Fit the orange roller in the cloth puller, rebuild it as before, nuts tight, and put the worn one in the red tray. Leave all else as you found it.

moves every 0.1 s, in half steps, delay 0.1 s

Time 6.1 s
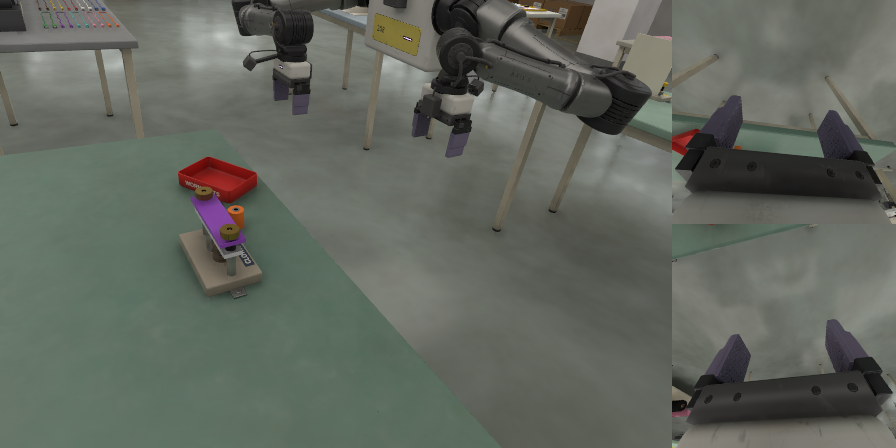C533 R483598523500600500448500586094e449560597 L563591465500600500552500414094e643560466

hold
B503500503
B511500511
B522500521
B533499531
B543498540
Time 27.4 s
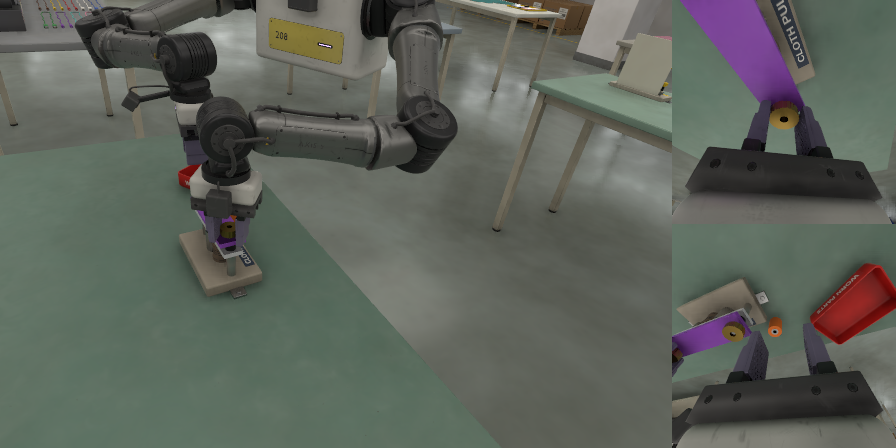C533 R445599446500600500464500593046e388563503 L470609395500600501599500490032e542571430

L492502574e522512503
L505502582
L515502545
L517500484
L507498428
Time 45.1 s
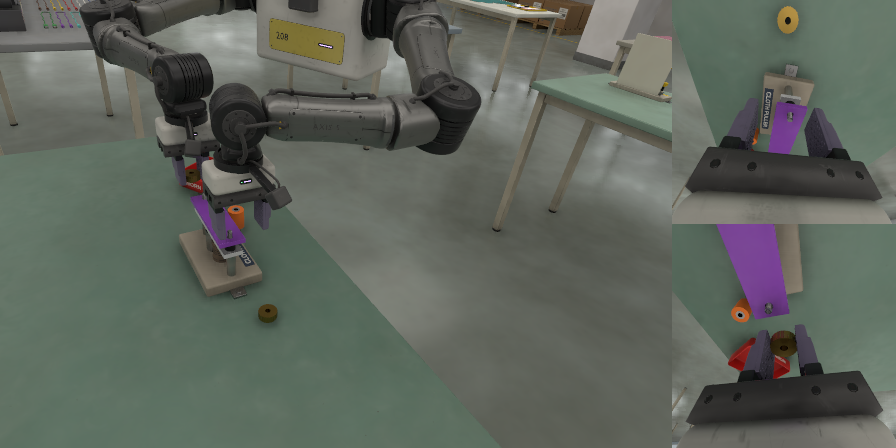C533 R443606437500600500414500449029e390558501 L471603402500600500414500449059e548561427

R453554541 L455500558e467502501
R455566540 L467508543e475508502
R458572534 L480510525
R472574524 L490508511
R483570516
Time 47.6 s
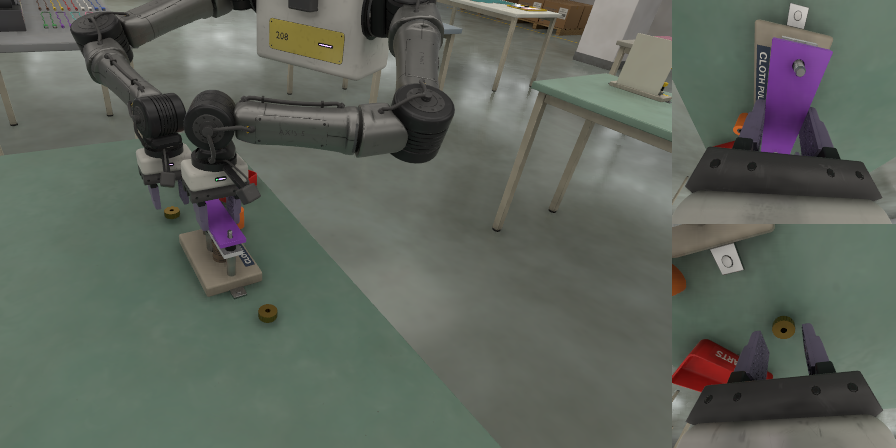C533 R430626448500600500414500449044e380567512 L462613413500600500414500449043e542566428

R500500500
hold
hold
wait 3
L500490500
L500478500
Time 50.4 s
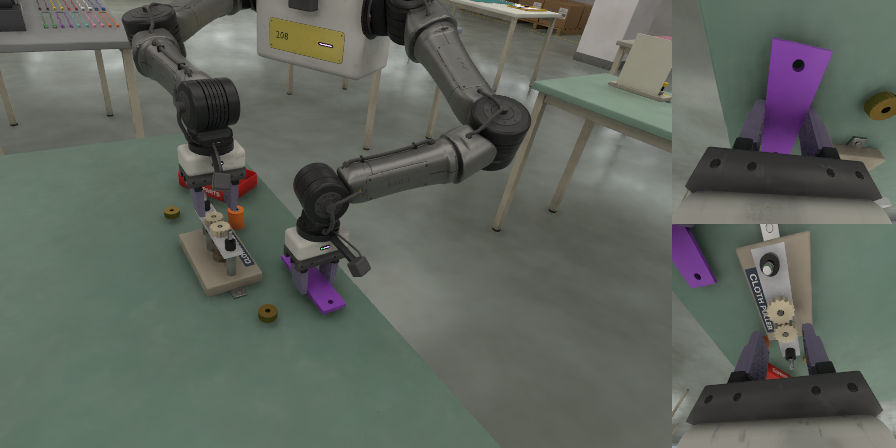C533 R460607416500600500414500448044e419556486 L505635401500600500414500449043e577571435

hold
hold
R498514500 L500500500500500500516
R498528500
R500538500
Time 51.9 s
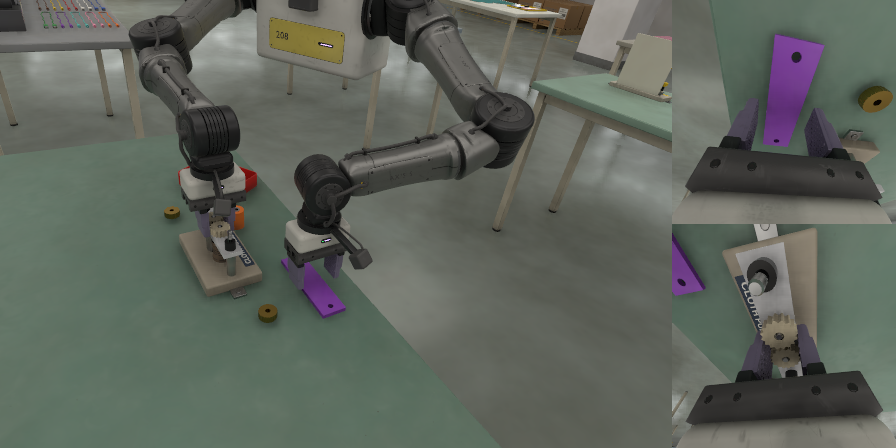C533 R460618416500600500414500448032e421561487 L505629401500600500414500449059e578568435

L500496500
hold
hold
hold
R500492500
R500482500
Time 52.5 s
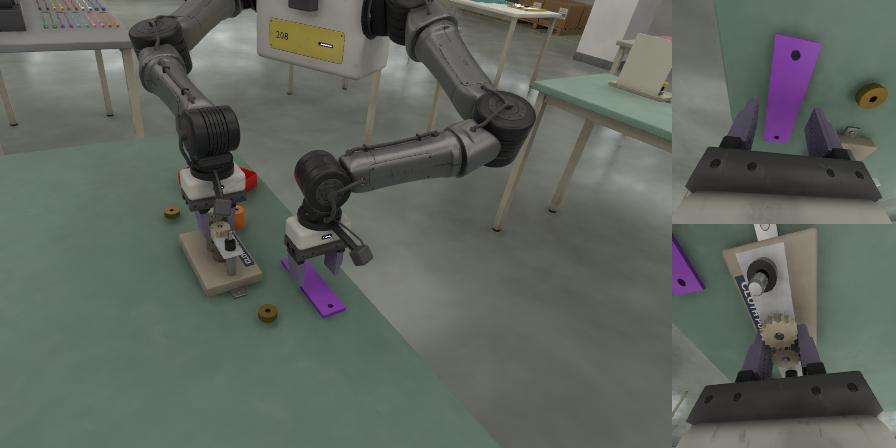C533 R460618416500600500414500448032e421561487 L505628401500600500414500449059e578568434

R500466500
R500452500
R498446498
R498448498e490468496 L498494500500500500477
R494462499e490474498 L488462502
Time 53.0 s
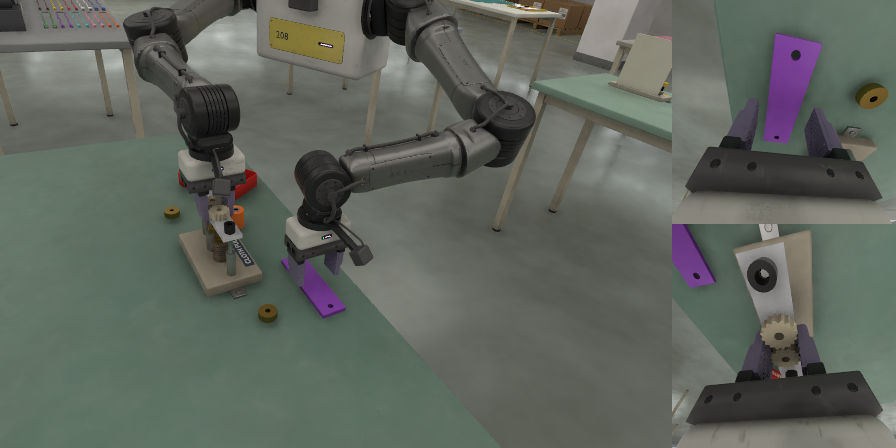C533 R460607416500600500414500448032e418555486 L505628401500600500414500449059e578568434

R484476498e490486500 L475426504
R470486495e483490503 L452414509
R455494493 L433424516
R434500492 L418440520
R420506492 L412454521
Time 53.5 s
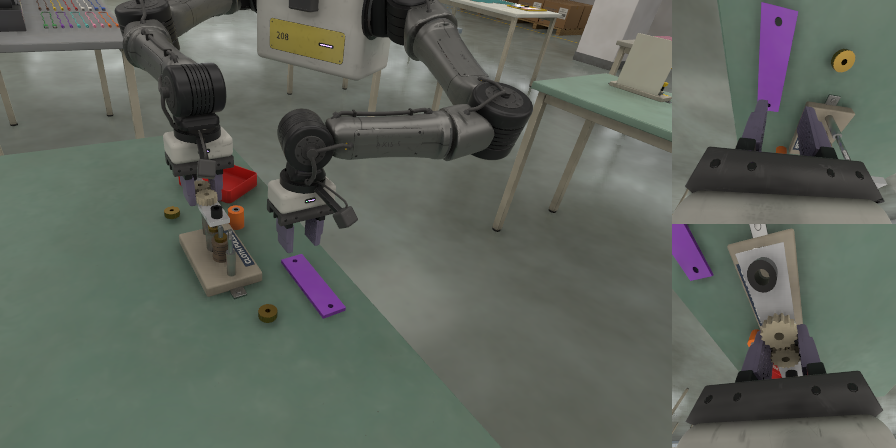C533 R452602415500600500414500448032e413553487 L493609404500600500414500449036e568562430

R412512490 L412468521
R411516488500502500500 L414480521e423492488
R413518488 L420496520
R419518489 L427510517
R432514493 L446526512
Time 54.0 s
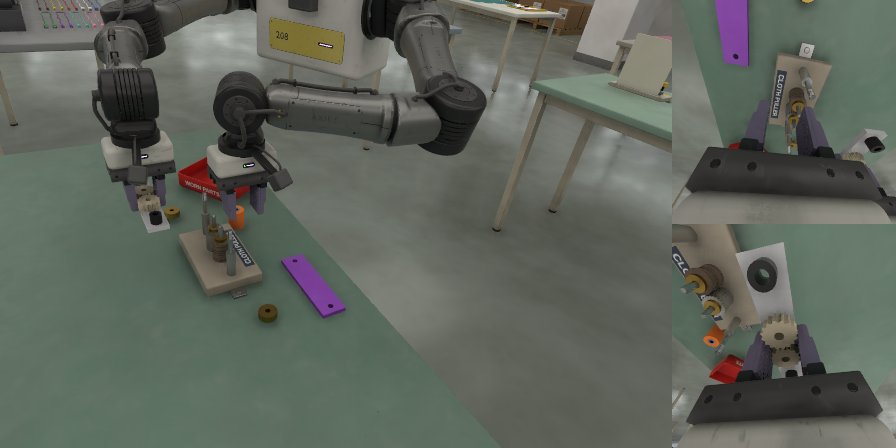C533 R428606412500600500414500449032e406554490 L470604410500600500414500449036e548562427

R448512494 L467534507
R466508495 L487524504
R482506497
R492502499
R496500499
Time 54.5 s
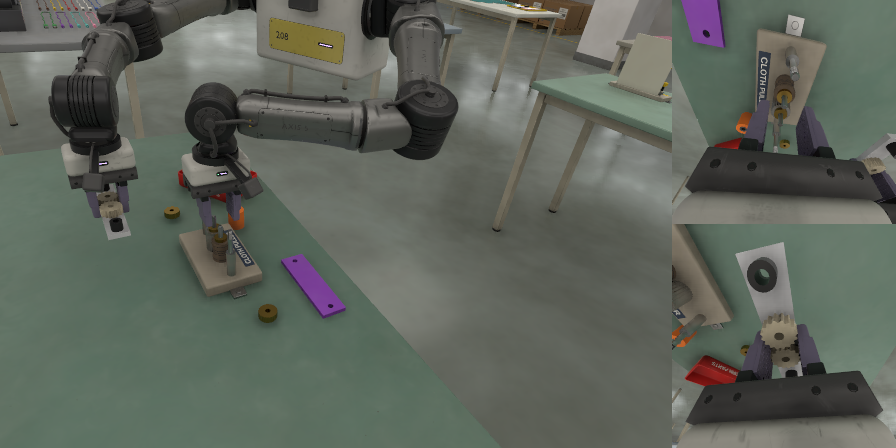C533 R418609411500600500414500449032e405555491 L463609411500600500414500449036e543564428

hold
hold
hold
L500512500
L500526498
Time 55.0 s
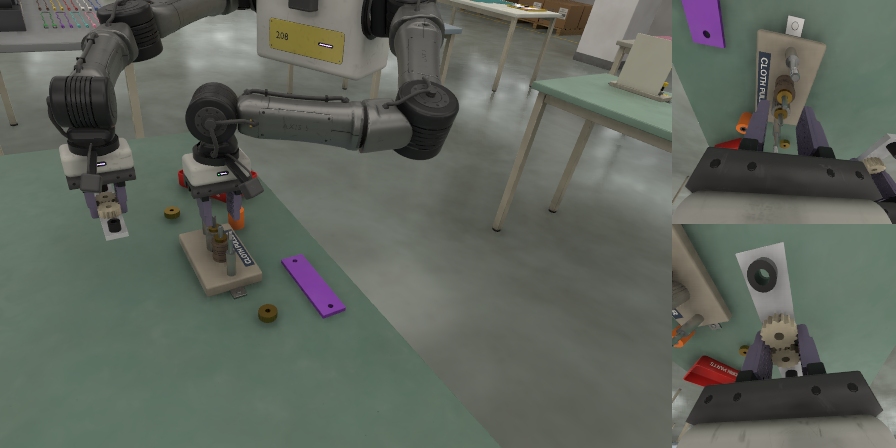C533 R417609410500600500414500449032e405555491 L463610411500600500414500449036e543565428

L500540500
L500544500
L500536500
L500522500
L498510500
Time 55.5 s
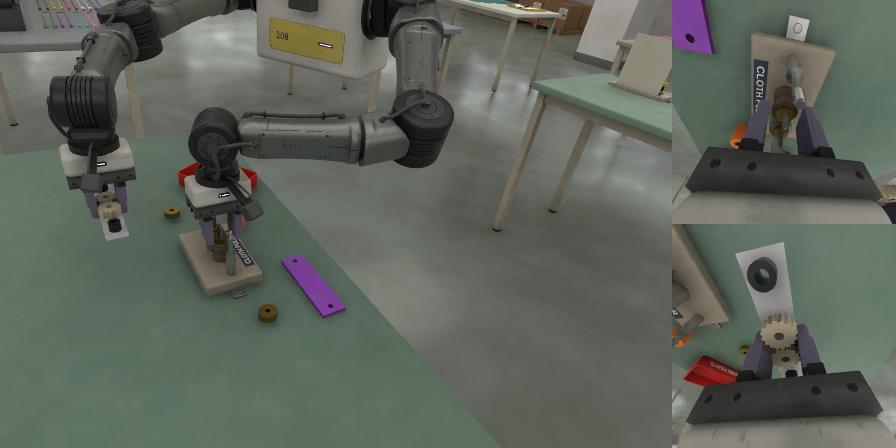C533 R417609411500600500414500449032e405555491 L463619411500600500414500449036e543569429

hold
L500500500
L500500500500500500464
hold
hold
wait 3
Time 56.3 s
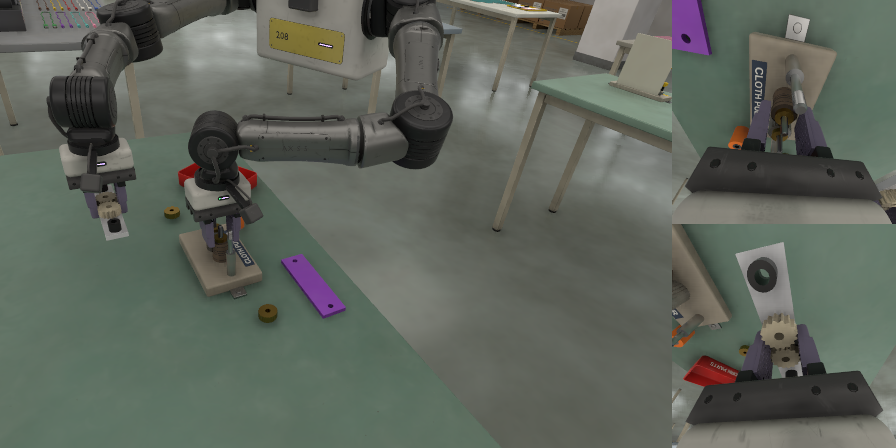C533 R417609411500600500414500449032e405555491 L463620411500600500414500449024e543569429

hold
hold
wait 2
L500492500
L500482500
L500468498
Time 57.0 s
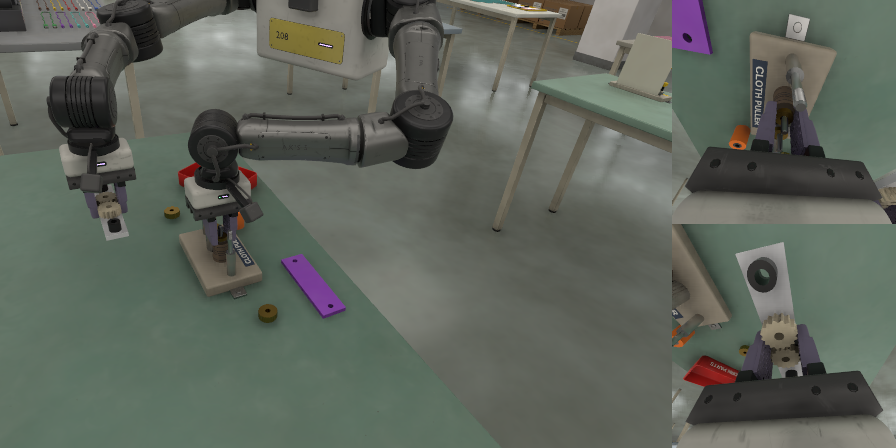C533 R417609411500600500414500449032e405555491 L463618411500600500414500449021e543569429

L500460498
L500464500
L500476500
L497484506
L492490513
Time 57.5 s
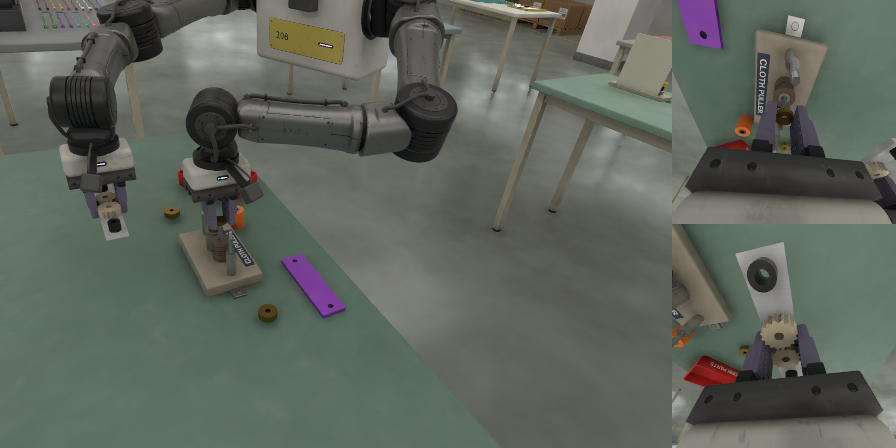C533 R417609411500600500414500449032e405555491 L463610411500600500414500449021e543565428

L486496524
L481500531
L484504528
L489508519e492500501
L495518507
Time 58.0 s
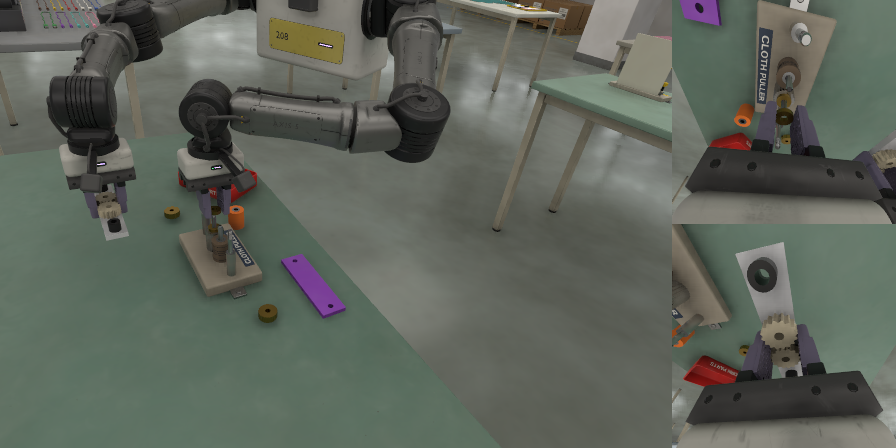C533 R417609411500600500414500449032e405555491 L459611418500600500414500449021e540566428

L498526502
L500532500
L500528500
L500520500
L500512500
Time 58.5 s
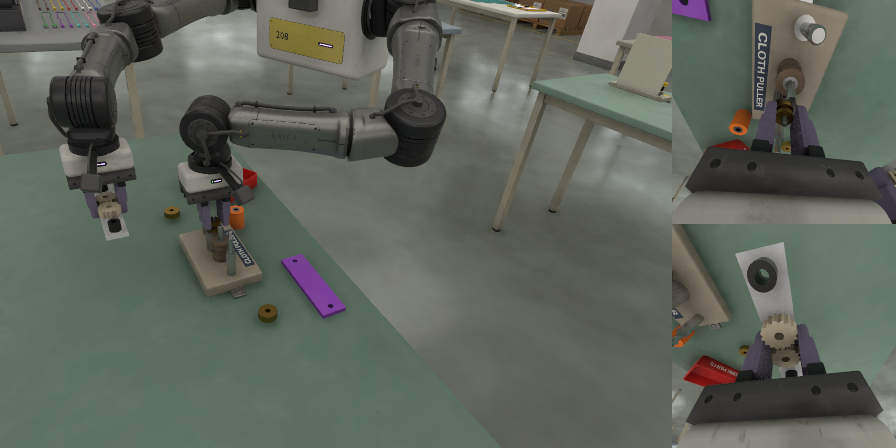C533 R417609411500600500414500449032e405555491 L459617418500600500414500449021e540569429

L500506500
hold
hold
L500500500500500500518
hold
hold
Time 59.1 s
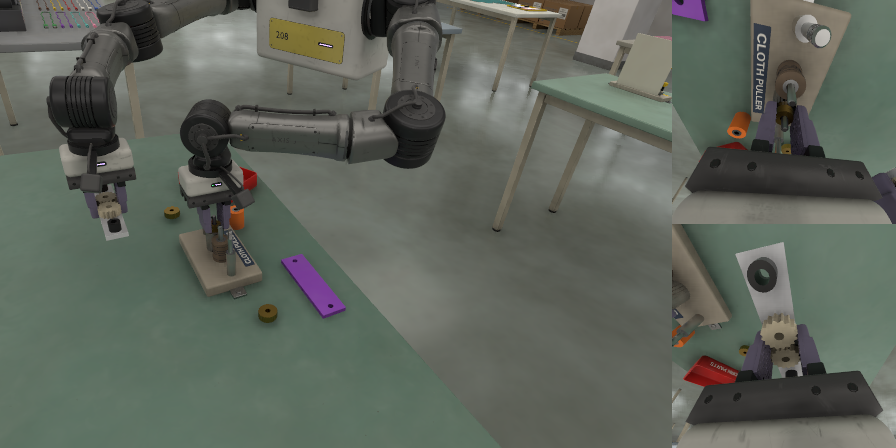C533 R417609411500600500414500449032e405555491 L459618418500600500414500449026e540570430

hold
hold
hold
L500500498
L503504492
L508508485
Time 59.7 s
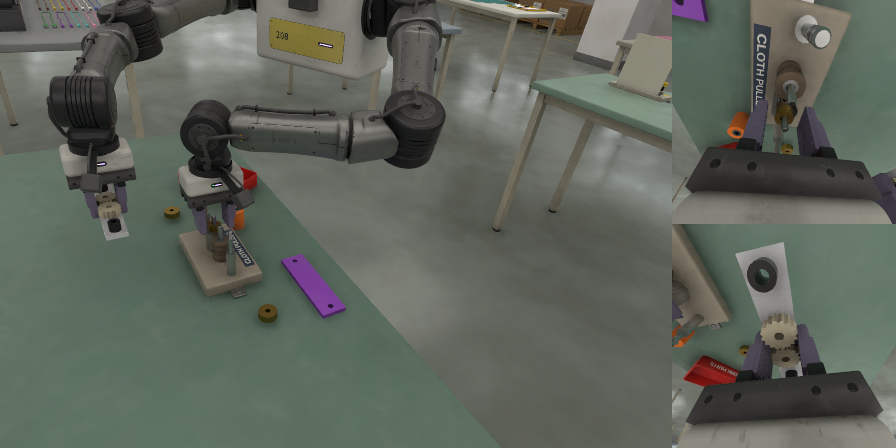C533 R417609411500600500414500449032e405555491 L459619418500600500414500449039e540570430

L516514474
L519518469
L516516472
L511510483
hold
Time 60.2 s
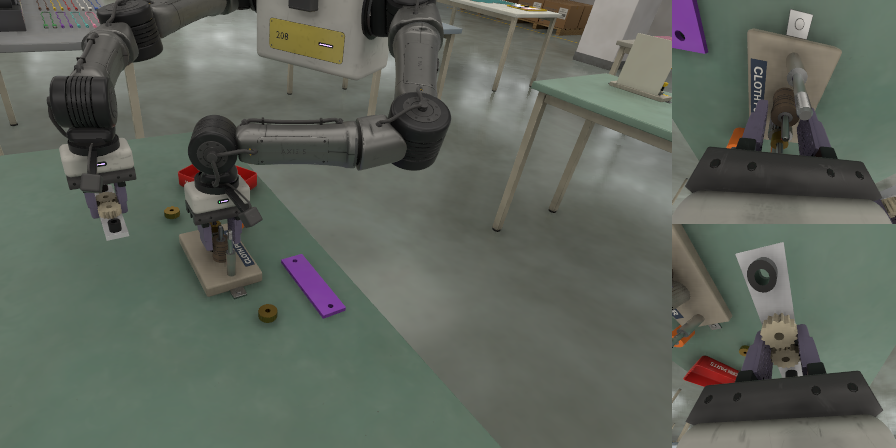C533 R417609411500600500414500449032e405555491 L463622411500600500414500449039e543570430

L500502498
L500500500500500500461
L500500500
hold
hold
hold
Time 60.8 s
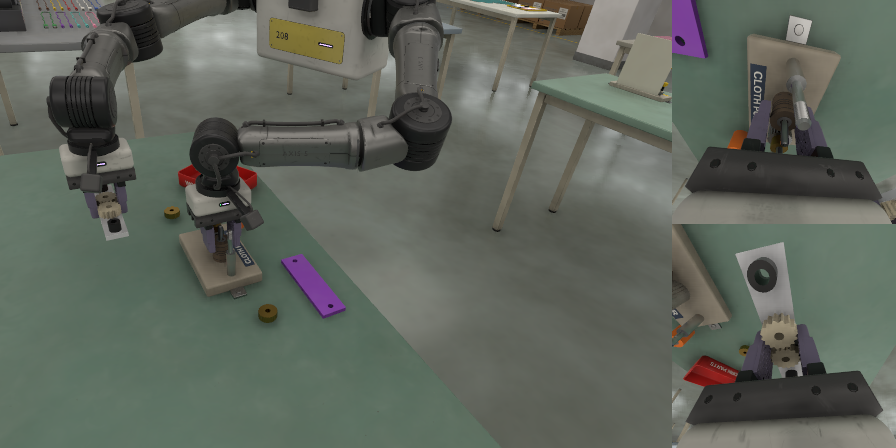C533 R417609411500600500414500449032e405555491 L463623411500600500414500449031e543570430

hold
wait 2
L500488500
L500472500
L500446500
L500426500
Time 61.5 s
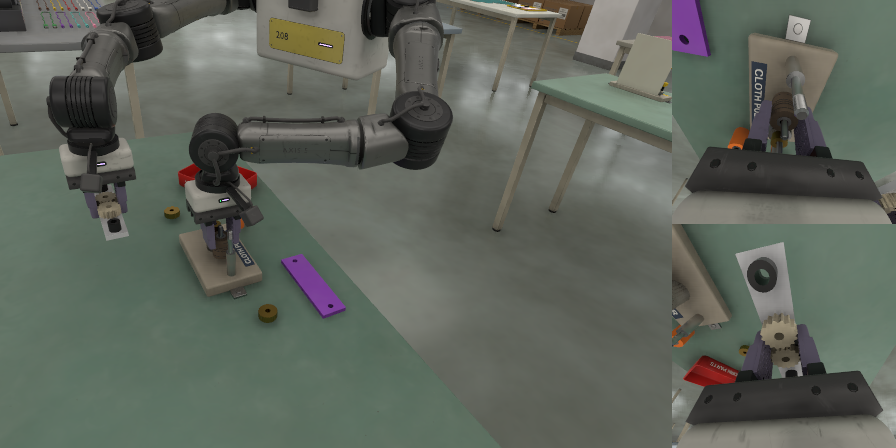C533 R417609411500600500414500449032e405555491 L463618411500600500414500449031e543568429

L500422500
L500430502
L498442512
L494454525e499476494
L489470547
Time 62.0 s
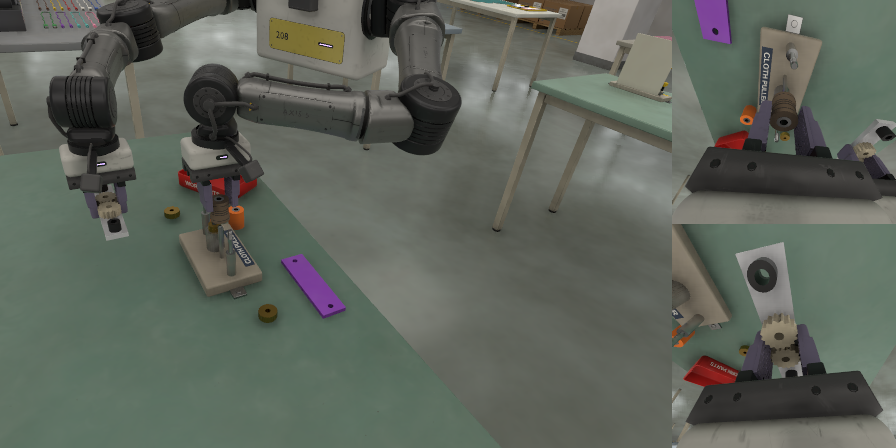C533 R417609411500600500414500449032e405555491 L463600413500600500414500449031e543560427

L483482568
L480498586
L480508590
L480514592
L480518590
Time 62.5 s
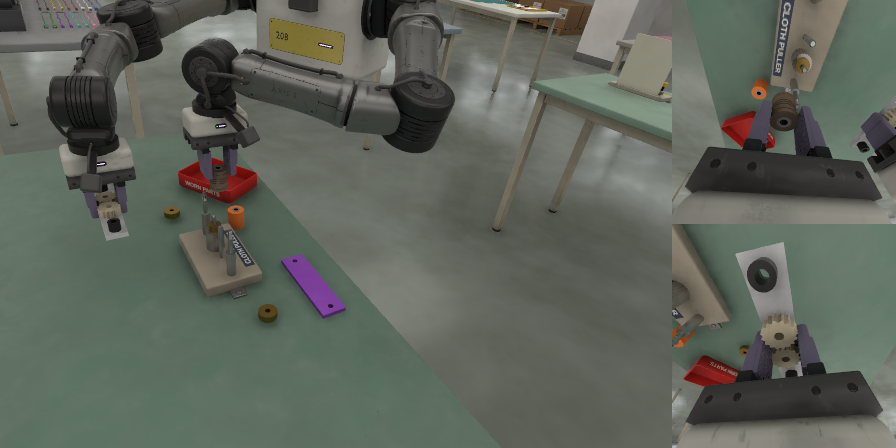C533 R417609411500600500414500449032e405555491 L458598434500600500414500449031e538563428

L480524592
L480524590
L480526592
L480528590
L480530590
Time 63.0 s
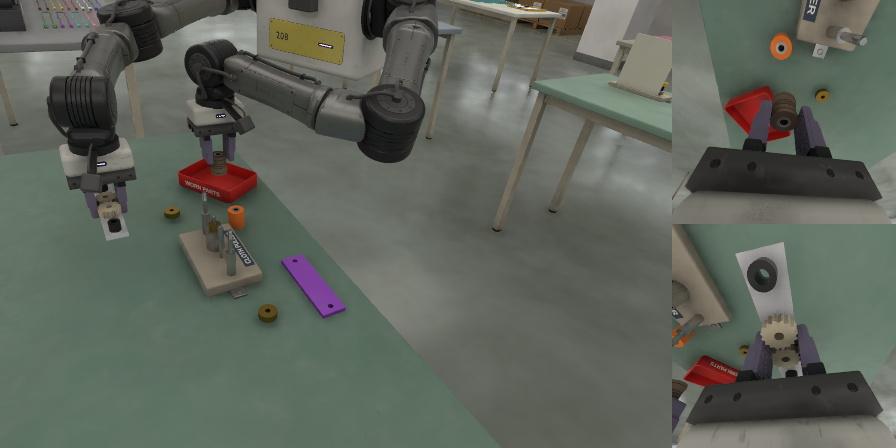C533 R417609411500600500414500449032e405555491 L453604459500600500414500449031e528571432

L480530590
L480530586
L482528578
L487520557
L492514535
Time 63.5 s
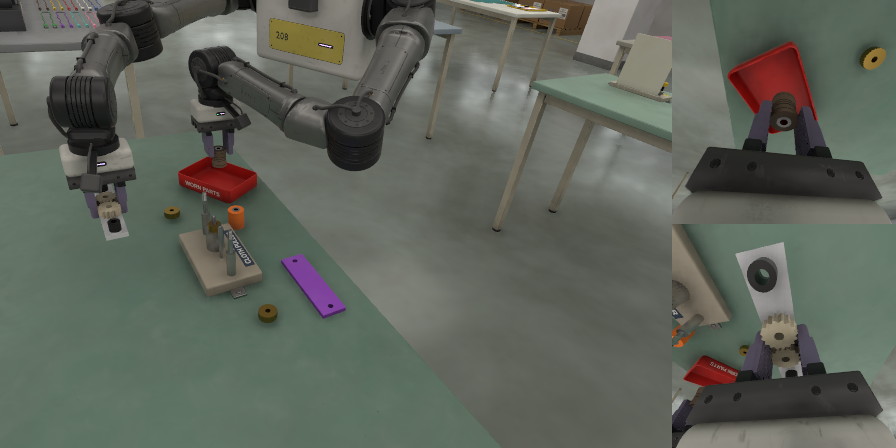C533 R417609411500600500414500449032e405555491 L448612482500600500414500449031e515578439

L498506514
hold
hold
hold
L498510500
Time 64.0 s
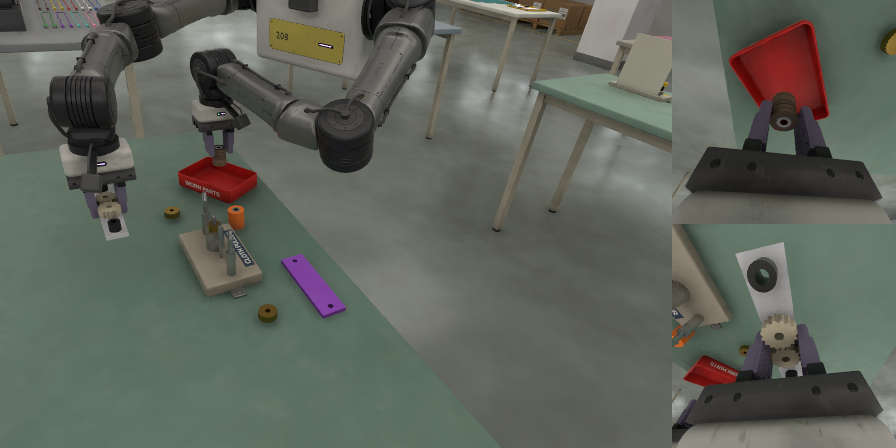C533 R417609411500600500414500449032e405555491 L447614485500600500414500449031e514579440

L498522500
L500536500
L500546500
L500544500
L500534500
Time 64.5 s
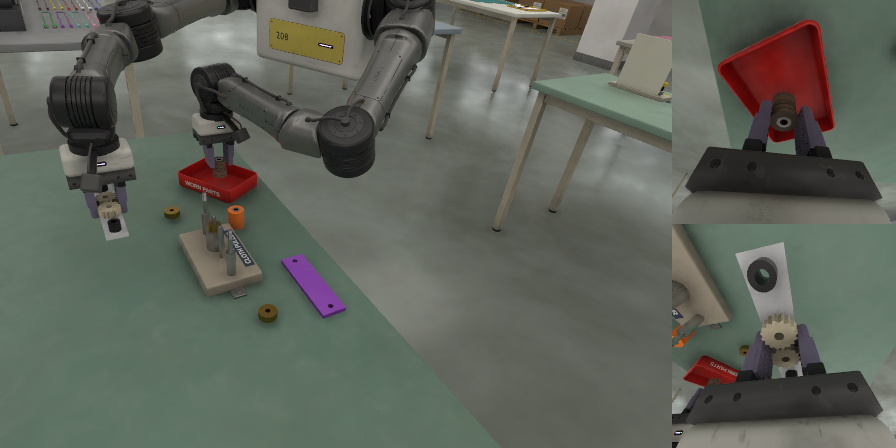C533 R417609411500600500414500449032e405555491 L447624485500600500414500449031e516584442

L498522498
L500512500500500500512
L500506500
hold
hold
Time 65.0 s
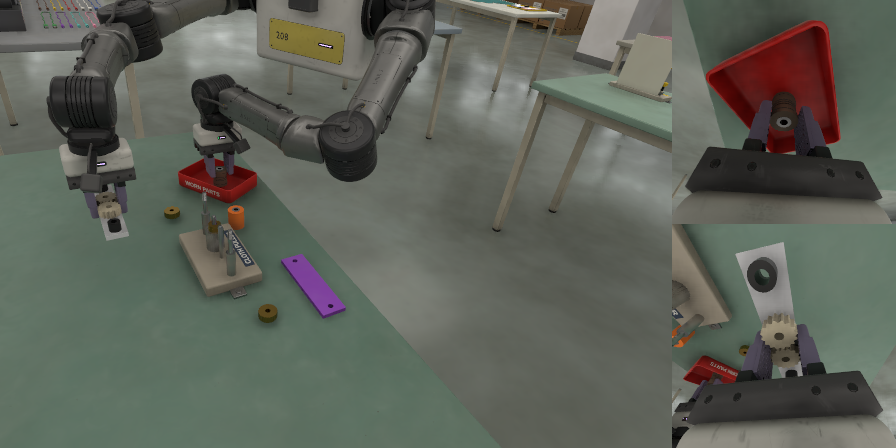C533 R417609411500600500414500449032e405555491 L447627485500600500414500449031e517585442

hold
hold
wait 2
L500494500
L500486500
L500476500
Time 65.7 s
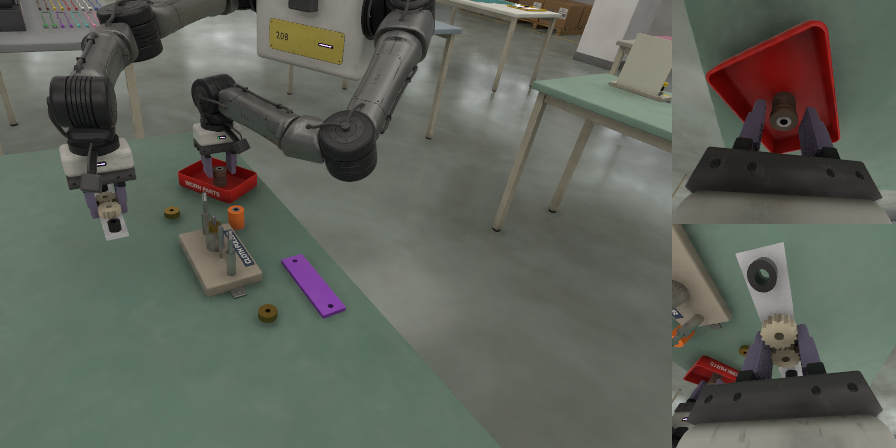C533 R417609411500600500414500449032e405555491 L447626485500600500414500449043e516585442

L500470498500502500503
L504472490500510500500
L507478481500518500500
L516482464500524500500
L524486447500530500500
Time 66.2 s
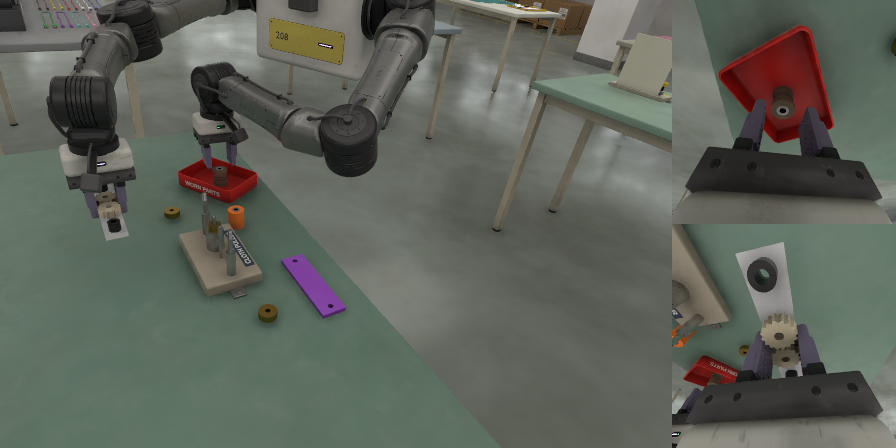C533 R417609411500600500414500449032e405555491 L448619482500600500410500457046e518580438

L530494436500532500500
L529498432500532500500
L529502432500534500500
L529504432500534500500
L529504432500532500500
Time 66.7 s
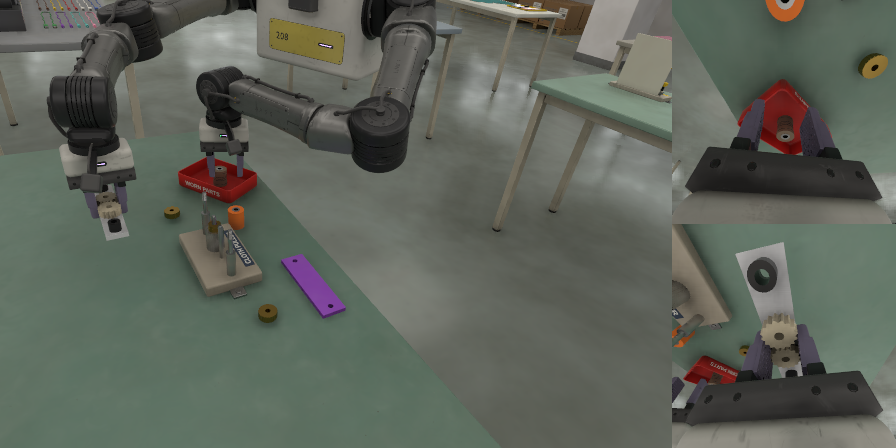C533 R417609411500600500414500449032e405555491 L456618464500600500401500487046e533573432

L531504434500532500500
L528506438500532500500
L525506441500532500500
L519506456500528500500
L510504473500522500500
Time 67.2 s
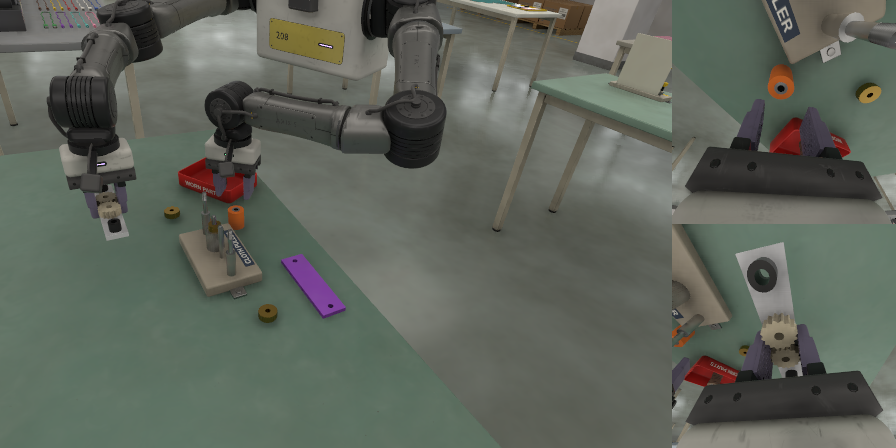C533 R417609411500600500414500449032e405555491 L464620447500600501401500517046e544568429

L504502488498512500500
hold
hold
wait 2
L498508500
L496518497
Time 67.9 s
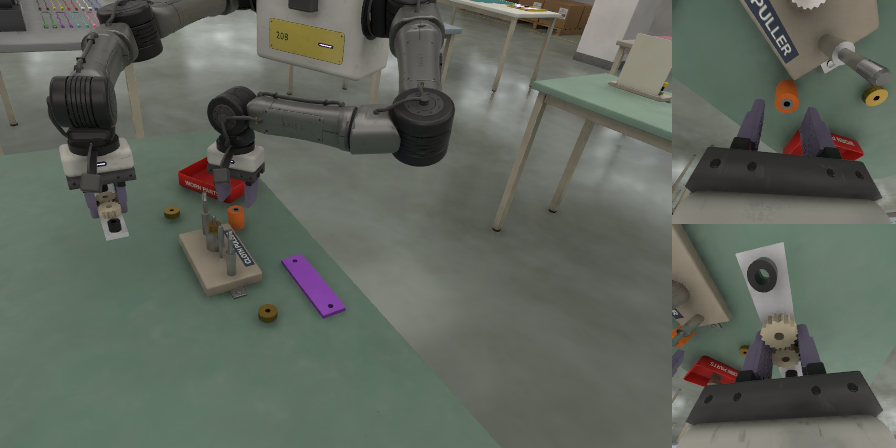C533 R417609411500600500414500449032e405555491 L464620445500600500403500525046e544568429

L496530497e497508504
L496534497e497510504
L498526500e499512504
L500516500e502508502
hold
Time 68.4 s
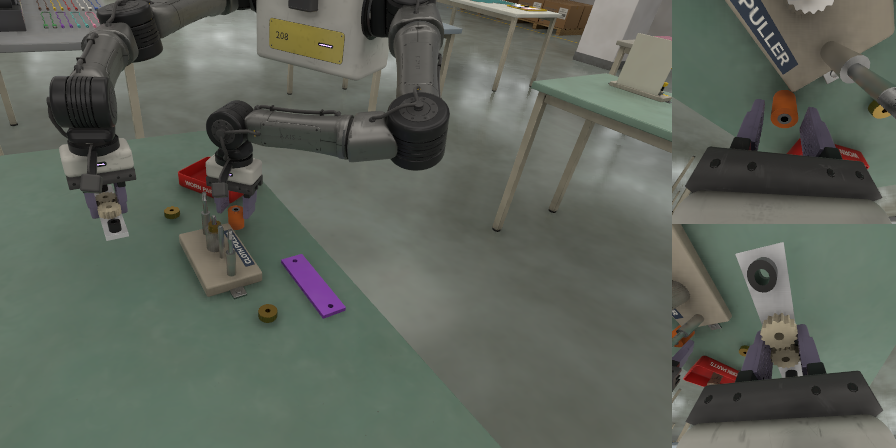C533 R417609411500600500414500449032e405555491 L464627444500600500403500525046e543571430

hold
L498500500500500502460
L500500500500500502460
L500500500500500500460
L500500500
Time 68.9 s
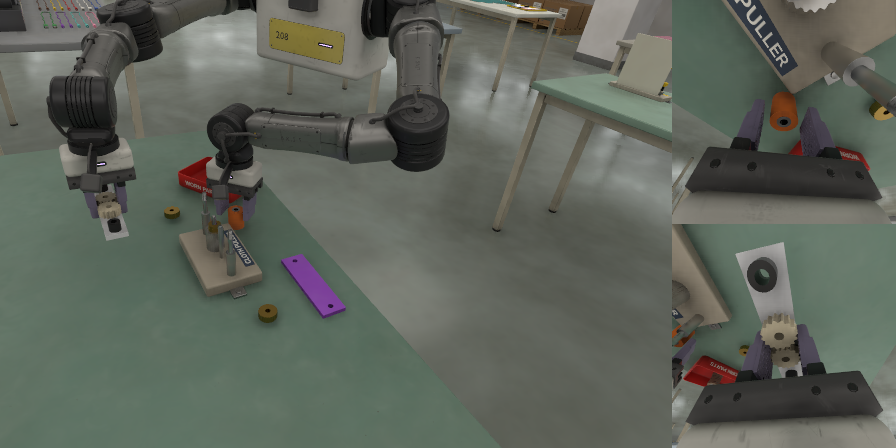C533 R417609411500600500414500449032e405555491 L464628444499600500403500525046e543571430

L500500500500500500460
L500500500500500500466
hold
hold
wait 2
L500488500
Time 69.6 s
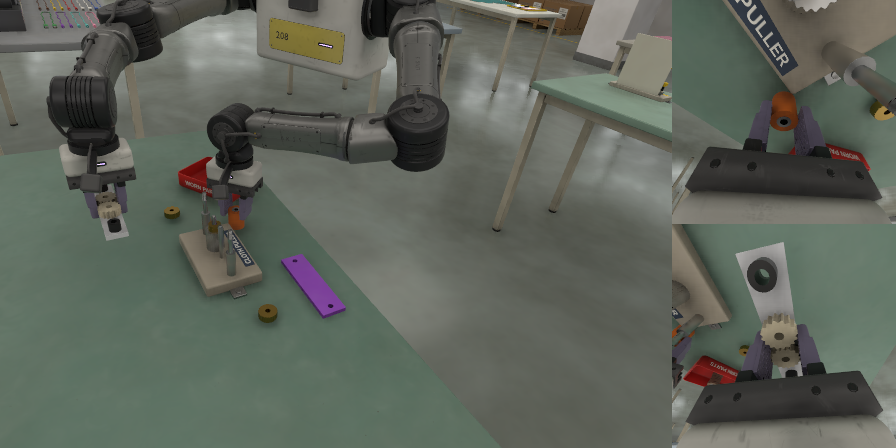C533 R417609411500600500414500449032e405555491 L464628444500600500403500525031e543571430

L500472500
L500456498
L501446496500498500500
L499434492502492500500
L499430484502484500500
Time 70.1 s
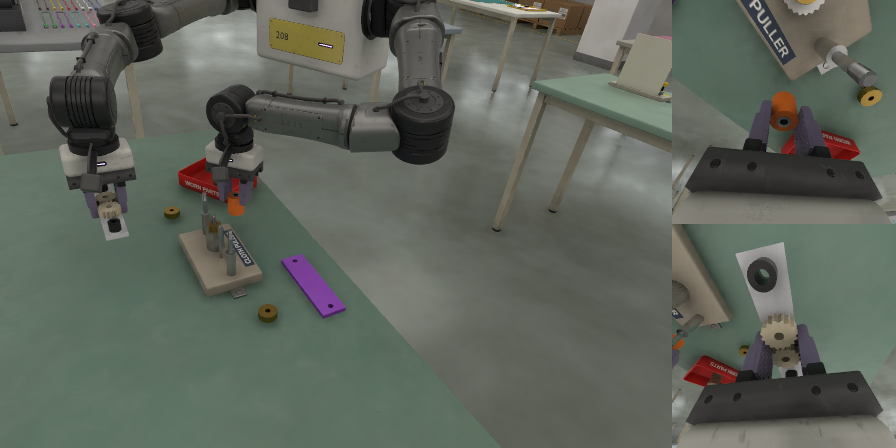C533 R417609411500600500414500449032e405555491 L464616444499600500402499522031e544565428

L499436469500474500500
L499448455500468498500
L500462447500468498500
L499474443500468500500
L499484443500468500500
